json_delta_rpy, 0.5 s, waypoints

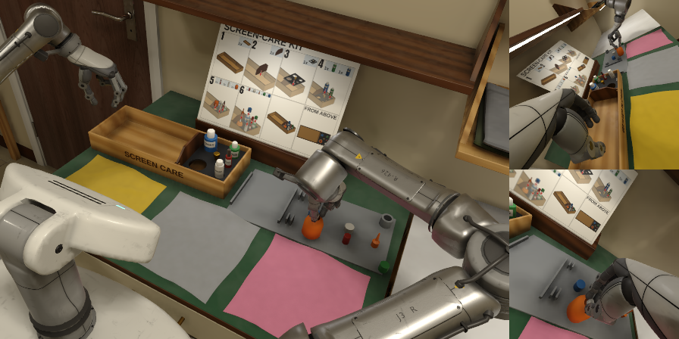R 595 -210 88, 0 0 -100, 98 -18 0, 6, tips 16 38 134, 25 59 135, 7 62 135, -11 45 64. L 621 411 190, -1 0 -100, -50 86 0, 35, tips 14 -25 134, 25 -76 135, 7 -76 135, -11 -43 71. Base. Camera -114 -281 800, 72 24 -65, 39 -92 9

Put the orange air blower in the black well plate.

{"right": {"position": {"x": -0.2, "y": 0.3, "z": 17.7}, "grip": 0.00, "thumb": {"thumb_x": -0.9, "thumb_y": 5.3, "thumb_z": -1.1}, "index": {"index_x": -0.3, "index_y": -5.2, "index_z": -0.7}, "middle": {"middle_x": 0.0, "middle_y": -1.0, "middle_z": 0.0}, "ring": {"ring_x": 0.0, "ring_y": 0.2, "ring_z": -0.3}}, "left": {"position": {"x": 0.0, "y": 0.1, "z": 0.1}, "thumb": {"thumb_x": -0.3, "thumb_y": 0.2, "thumb_z": 0.0}, "index": {"index_x": 0.2, "index_y": 0.2, "index_z": 0.0}, "middle": {"middle_x": 0.2, "middle_y": 0.0, "middle_z": 0.1}, "ring": {"ring_x": 0.0, "ring_y": 0.0, "ring_z": 0.1}}, "base": {"forward": 0.2, "left": -0.1, "turn_left": 0.0}}
